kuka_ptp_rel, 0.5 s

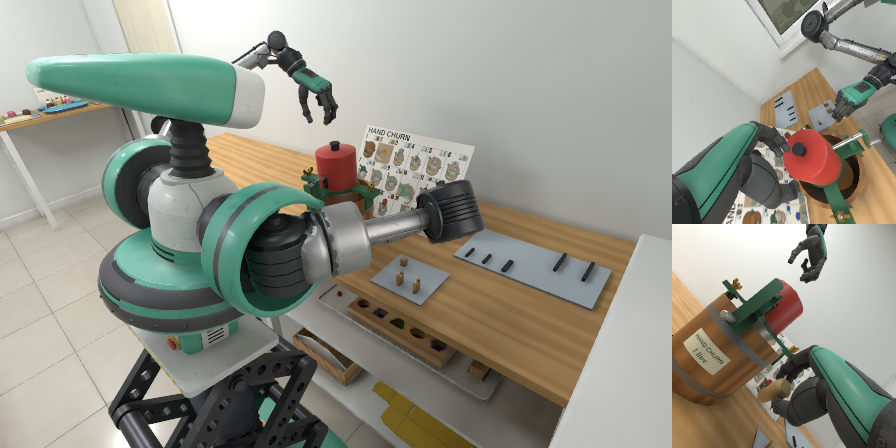R joints 100 29 -129 140 -21 -102 104, 417 -19 139, 75 4 -66, 62 30 72, 22, tips 15 29 124, 24 66 125, 7 65 125, -10 42 56, -22 42 51. L joints 122 51 -85 83 125 -83 -39, 528 173 383, 4 -2 -100, -22 98 -2, 43, tips 15 -18 124, 23 -75 125, 6 -76 126, -10 -40 66, -22 -39 59. Torso joints 206. Base. Camera -188 -598 669, 59 62 -52, 68 -73 -9

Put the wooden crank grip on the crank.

R: PTP_REL {A1 -33.14, A2 -12.47, A3 2.55, A4 -16.78, A5 -52.59, A6 -9.14, A7 -27.59}
R: GRIP(6.9)
L: PTP_REL {A1 0.01, A2 0.11, A3 0.02, A4 0.03, A5 0.04, A6 -0.03, A7 -0.05}
L: GRIP(42.9)
